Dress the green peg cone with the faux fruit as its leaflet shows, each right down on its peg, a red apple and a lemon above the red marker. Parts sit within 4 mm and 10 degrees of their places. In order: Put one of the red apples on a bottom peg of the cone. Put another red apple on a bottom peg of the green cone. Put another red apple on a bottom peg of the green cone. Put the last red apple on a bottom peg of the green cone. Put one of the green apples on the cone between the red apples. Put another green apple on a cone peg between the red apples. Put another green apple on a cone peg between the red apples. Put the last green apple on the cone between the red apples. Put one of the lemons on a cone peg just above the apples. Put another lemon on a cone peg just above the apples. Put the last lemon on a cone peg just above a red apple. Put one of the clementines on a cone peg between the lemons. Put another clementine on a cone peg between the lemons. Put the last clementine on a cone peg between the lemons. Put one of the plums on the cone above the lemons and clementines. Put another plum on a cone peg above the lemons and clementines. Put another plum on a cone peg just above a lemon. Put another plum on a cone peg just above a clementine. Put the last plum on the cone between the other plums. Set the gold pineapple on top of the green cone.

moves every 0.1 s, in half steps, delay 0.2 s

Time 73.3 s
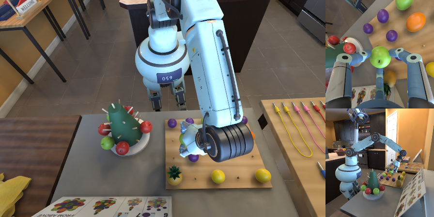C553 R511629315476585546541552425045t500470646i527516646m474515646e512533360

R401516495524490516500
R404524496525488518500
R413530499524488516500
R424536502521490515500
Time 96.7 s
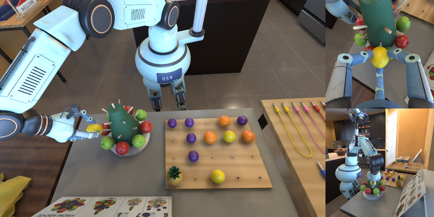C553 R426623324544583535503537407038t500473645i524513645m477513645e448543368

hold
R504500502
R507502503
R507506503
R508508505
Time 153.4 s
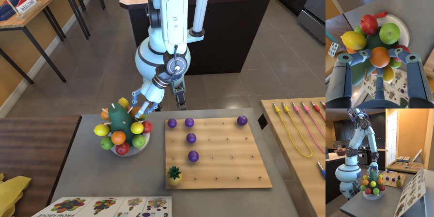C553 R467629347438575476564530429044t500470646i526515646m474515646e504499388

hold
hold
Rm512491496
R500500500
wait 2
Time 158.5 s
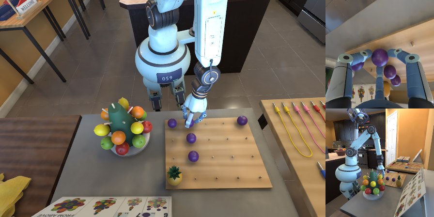C553 R522654348480596481558495418041t500472647i525514647m474515647e523510380

Rt500508496i489494495m510494495
Rt500512495i484491492m516491493
R500498500t500510496i485492493m514492494
R500482500t500512495i484491492m516491493
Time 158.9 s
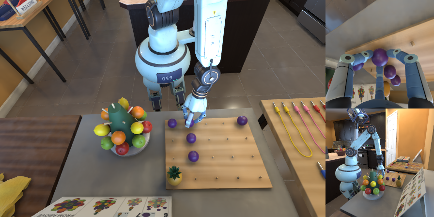C553 R522654348480596481558495418037t500475646i523513646m476514646e523510380

R497466499t500513495i483490492m517491492
R486454499497504507500m518491492
R470448497494510513500i482490492
R455440495489514521500
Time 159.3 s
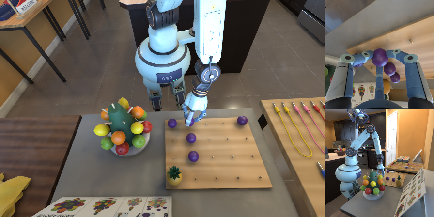C553 R521649348480596480557495418036t500475646i522512646m476513646e520505385

R441436496487516524500
R432434497484518528500
R428432497483518529500
R430434496483516529500
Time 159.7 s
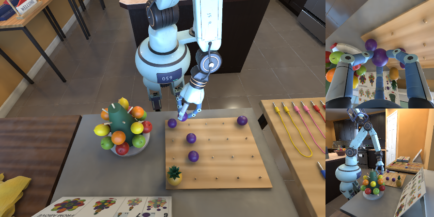C553 R509635347463590476549496413035t500475646i522512646m476513646e516498393

R430438496483516529500t500512495i483491492m517491492
R430442496483518529500
R430444496481518530500
R430448496481516530500
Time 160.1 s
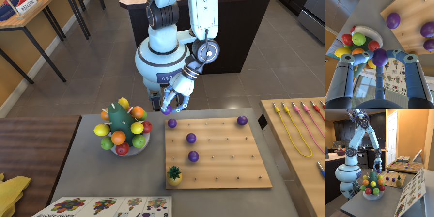C553 R495622346445578471540494408036t500475646i522512646m476513646e513494398

R434454496483516529500
R444464497483516527500
R455474495486512523500
R461490493492508517500
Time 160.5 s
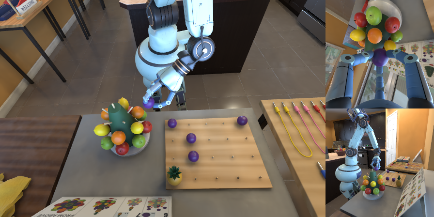C553 R480610346427561470530489405036t500475646i522512646m476513646e511493399

R468506494495506510500
R484508496
R495504499
hold
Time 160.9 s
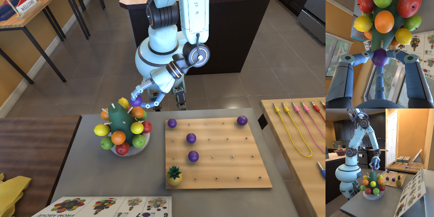C553 R471607345418549471524485404036t500475646i522512646m476513646e511496394

hold
hold
R500504500
R500508500
R500510500
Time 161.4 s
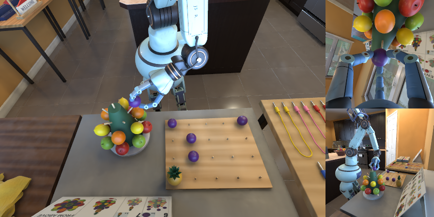C553 R470608344417549471524485404036t500475646i522512646m476513646e511497393

R499512498
R495510499
R492508498
R493508497
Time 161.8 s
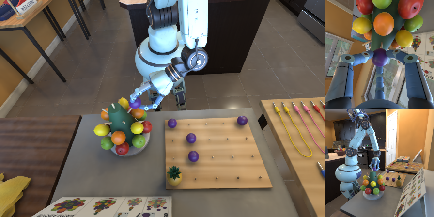C553 R470610344417549471524485404036t500475646i522512646m476513646e511498391

R491508496
R491508496
R491508496
R491508496t500513495i482491492m518492492
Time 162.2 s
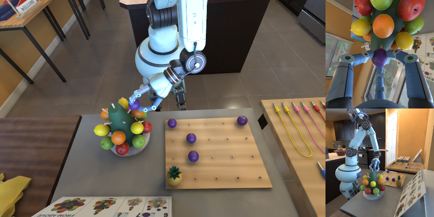C553 R468612344418549471524485404035t500475646i522512646m477513646e511499389

R491506496
R491506496
R491508496
R492506498
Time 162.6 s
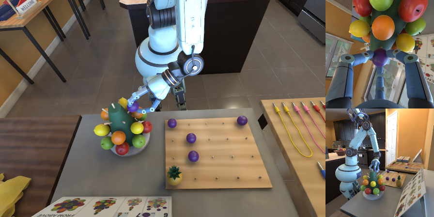C553 R467613343418549471524485404035t500476646i523512646m477513646e511500388

R495504499
hold
hold
R499500498
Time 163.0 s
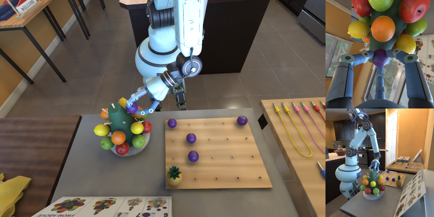C553 R466614343418549471524485404035t500476646i523512646m477514646e510501386

Rt500512495i482492492m516491493
hold
hold
R500500500
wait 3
Rt500510496i484493493m515493494
Rt500504499i493497498m506497498
Rt500499500i501500500m499500500
Rt500497500i502501500m498501500
Rt500496500i504502500m496502500
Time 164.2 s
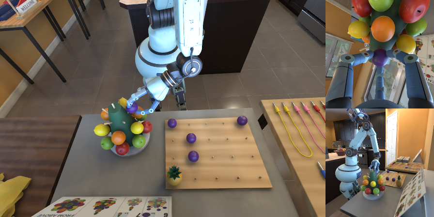C553 R466614343418549471524485404037t500475646i523513646m476514646e511501387

Rt500492500i506504500m494504500
Rm496503500
Ri503502500
hold
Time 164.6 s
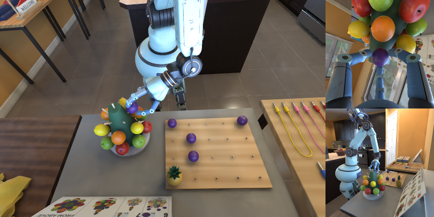C553 R466614343417549471524485404051t500467646i529516646m471517646e511501387

R514492503
R532482511
R554478516501500497500
R573480516500500493500
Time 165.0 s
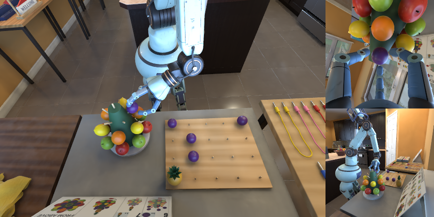C553 R469612344418549471524485404053t500466646i530517646m470517646e512500389

R587492512501500486500
R600504509502500480500
R605514506503500477500
R605518506503500477500
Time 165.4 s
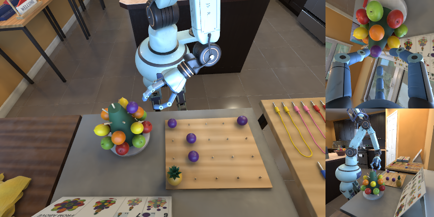C553 R488611347423557471523483404053t500466646i530517646m470517646e517496396

R604522505503500477500
R604524502504500479500
R604526502505500478500
R605528504504500476500
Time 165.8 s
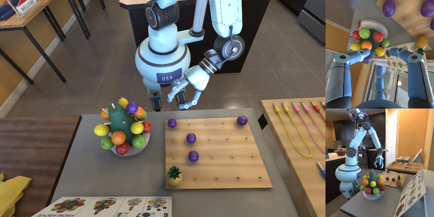C553 R508615348431567472521481404053t500466646i530517646m470517646e522497398

R603528503504500476500
R603528503504500476500
R603528503505500478500
R604530502505498478500
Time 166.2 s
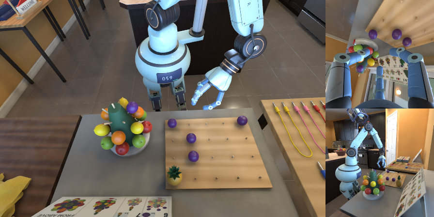C553 R534622349445579475517481403053t500466646i530517646m470517646e531501398

R604530502503498477500
R603532503504500476500
R600532502504500476500
R600534502503500475500
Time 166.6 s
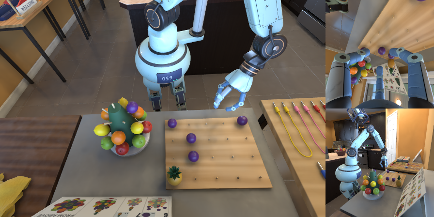C553 R557628350458588477515482403053t500466646i530517646m470517646e539506397

R597534502503500475500
R590532501503500475500
R567532499504502479500
R542530496502502485500
